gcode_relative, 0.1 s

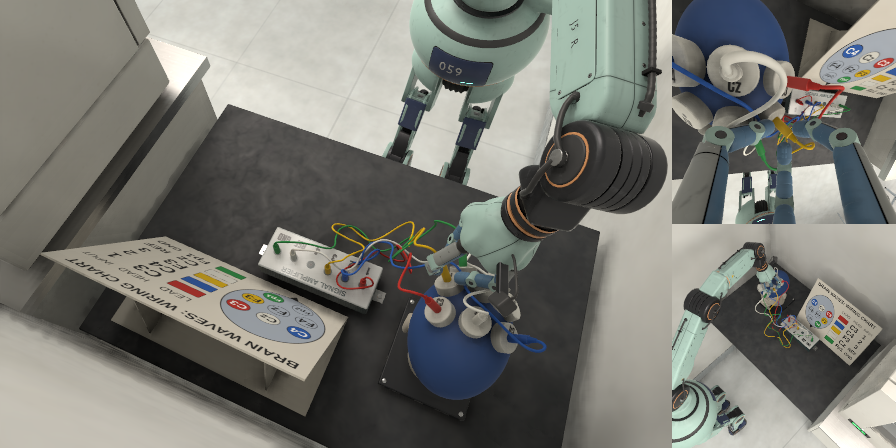R 653 101 272, 15 -27 -95, -34 -92 21, 23, tips 0 -21 146, 16 10 146, -16 10 145. Base. Camera 897 36 839, -39 -17 -91, -39 92 -1

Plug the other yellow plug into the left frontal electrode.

G91 G1 X-2.9 Y-0.3 Z8.4 A0.0 B0.0 C0.0 S75.4
M100 (thumb) 0.0 -2.2 -0.3
M100 (index) -1.9 -0.9 0.7
M100 (middle) 3.0 -1.5 0.4
